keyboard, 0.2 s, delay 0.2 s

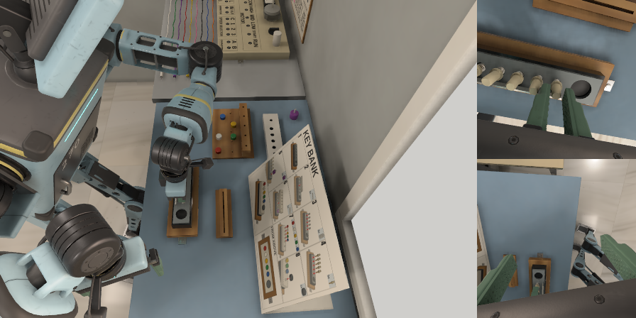R -191 615 143, 0 100 -1, -94 0 -33, 110. L -144 825 430, 0 100 0, 5 0 -100, 18. Base. Camera 920, 2 83 56, 100 -2 0

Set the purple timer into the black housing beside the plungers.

L> d20 r14 w22 l1 z26
